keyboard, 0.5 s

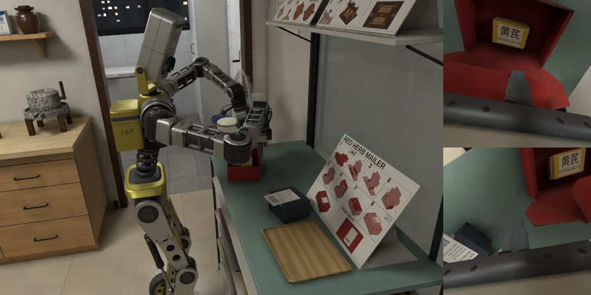R 128 583 1288, 2 98 21, 8 -21 98, 0. L 95 570 1506, 26 97 -2, 8 0 100, 0. Base. Camera 754, -2 39 92, 100 6 0

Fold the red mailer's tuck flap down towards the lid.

L> a9 r68 w21 k1 j1
